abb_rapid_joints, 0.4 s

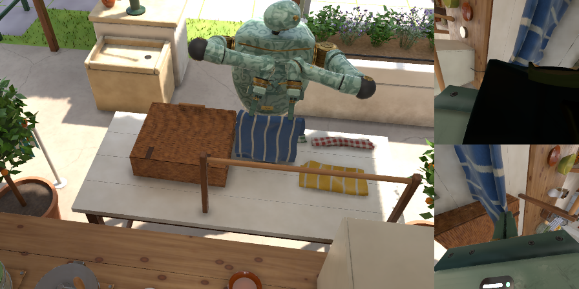R joints 128 17 -102 127 -134 113 155, 407 -71 299, 56 -20 -80, 83 13 55, 2. L joints 103 31 -79 136 116 -131 57, 412 96 300, 60 0 -80, -80 0 -60, 2. Torso joints 360. Base. Camera 1697 -39 1474, -68 -10 -73, -14 99 0
T_ROB_R: MoveAbsJ [127.6,17.2,-101.9,126.5,-133.5,112.7,155.4], vmax, fine, tool0;
T_ROB_R: g_MoveTo 2.2;
T_ROB_L: MoveAbsJ [103.3,31.1,-79.4,135.6,115.7,-131.0,57.0], vmax, fine, tool0;
T_ROB_L: g_MoveTo 2.4;
Set_torso [360.2];
Set_base [0.0,0.0,0.0];

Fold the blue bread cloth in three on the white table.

T_ROB_R: MoveAbsJ [123.2,16.5,-106.4,121.5,-137.3,109.0,153.9], vmax, fine, tool0;
T_ROB_R: g_MoveTo 3.8;
T_ROB_L: MoveAbsJ [94.3,31.6,-78.6,131.3,104.9,-129.5,49.3], vmax, fine, tool0;
T_ROB_L: g_MoveTo 3.9;
Set_base [-0.1,0.0,0.0];
